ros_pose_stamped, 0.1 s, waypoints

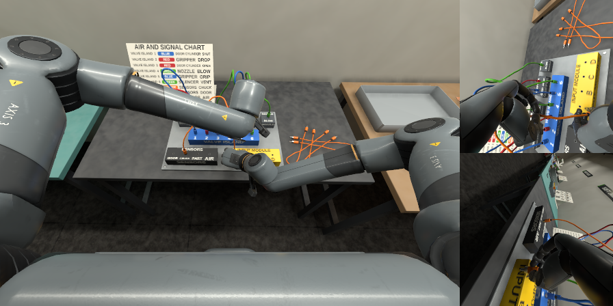R 493 -19 81, 56 -16 -82, 30 95 1, 6, tips 16 35 123, 24 57 124, 6 58 125, -13 52 120. L 545 -16 236, 9 46 -88, -84 51 18, 0, tips 18 -38 108, 24 -52 109, 6 -45 63, -14 -43 56. Base. Head 0 57. Camera 120 0 713, 54 0 -84, 0 -100 0
right_pose: {position: {x: 0.4931, y: -0.0189, z: 0.0809}, orientation: {x: 0.147, y: 0.941, z: -0.040, w: 0.301}}
right_gripper: {position: 0.0058}
right_thumb: {thumb_x: 0.0163, thumb_y: 0.0350, thumb_z: 0.1227}
right_index: {index_x: 0.0244, index_y: 0.0566, index_z: 0.1242}
right_middle: {middle_x: 0.0056, middle_y: 0.0581, middle_z: 0.1251}
right_ring: {ring_x: -0.0130, ring_y: 0.0516, ring_z: 0.1205}
left_pose: {position: {x: 0.5450, y: -0.0165, z: 0.2360}, orientation: {x: -0.461, y: 0.854, z: 0.187, w: 0.154}}
left_gripper: {position: 0.0000}
left_thumb: {thumb_x: 0.0178, thumb_y: -0.0378, thumb_z: 0.1080}
left_index: {index_x: 0.0244, index_y: -0.0521, index_z: 0.1090}
left_middle: {middle_x: 0.0056, middle_y: -0.0450, middle_z: 0.0630}
left_ring: {ring_x: -0.0135, ring_y: -0.0426, ring_z: 0.0562}
base: {forward: 0.0000, left: 0.0000, turn_left: 0.000}
head: {pan: -0.001, tilt: 0.999}

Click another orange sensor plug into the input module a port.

right_pose: {position: {x: 0.4931, y: -0.0189, z: 0.1009}, orientation: {x: 0.147, y: 0.940, z: -0.039, w: 0.305}}
right_gripper: {position: 0.0000}
right_thumb: {thumb_x: 0.0205, thumb_y: 0.0597, thumb_z: 0.1124}
right_index: {index_x: 0.0234, index_y: 0.0426, index_z: 0.1182}
right_middle: {middle_x: 0.0056, middle_y: 0.0480, middle_z: 0.1207}
right_ring: {ring_x: -0.0134, ring_y: 0.0514, ring_z: 0.1205}
left_pose: {position: {x: 0.5450, y: -0.0165, z: 0.2480}, orientation: {x: -0.461, y: 0.854, z: 0.187, w: 0.154}}
left_gripper: {position: 0.0006}
left_thumb: {thumb_x: 0.0177, thumb_y: -0.0443, thumb_z: 0.1050}
left_index: {index_x: 0.0236, index_y: -0.0470, index_z: 0.1058}
left_middle: {middle_x: 0.0056, middle_y: -0.0451, middle_z: 0.0639}
left_ring: {ring_x: -0.0134, ring_y: -0.0426, ring_z: 0.0562}
